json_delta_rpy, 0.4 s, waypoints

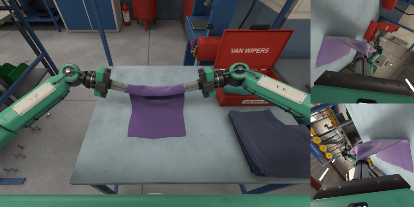R 559 -115 159, -2 95 -32, -27 -32 -91, 2. L 562 118 158, 1 -95 -32, 27 -31 91, 2. Base. Head 0 50. Camera 132 0 575, 64 0 -77, 0 -100 0

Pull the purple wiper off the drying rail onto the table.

{"right": {"position": {"x": 46.6, "y": 1.0, "z": -45.8}, "rotation": {"roll": -5.7, "pitch": -0.3, "yaw": -0.2}, "grip": 0.00}, "left": {"position": {"x": 46.9, "y": -0.2, "z": -45.9}, "rotation": {"roll": 5.4, "pitch": 0.1, "yaw": 0.3}, "grip": 0.00}, "base": {"forward": 0.0, "left": 0.1, "turn_left": 0.0}, "head": {"pan": 0.0, "tilt": -0.2}}
